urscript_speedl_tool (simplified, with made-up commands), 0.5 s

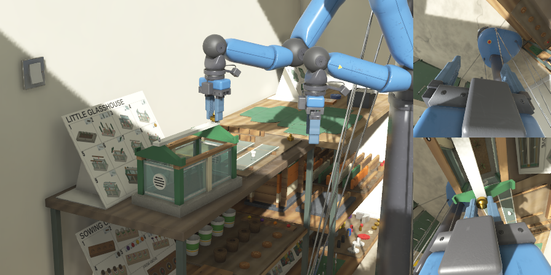R 29 509 2014, 1 100 0, -75 0 66, 25. L 314 519 1834, 0 100 0, 8 0 100, 94. Base. Camera 734, 0 28 96, 100 -1 0

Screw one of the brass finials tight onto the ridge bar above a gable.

right: speedl(in_tool([0.001, -0.001, 0.000, -0.01, 0.01, 2.09]), a=5)
right: rq_move(254)
left: speedl(in_tool([0.000, 0.000, 0.000, 0.00, 0.00, 0.00]), a=5)
left: rq_move(0)
set_base([0.000, 0.000, 0.000])
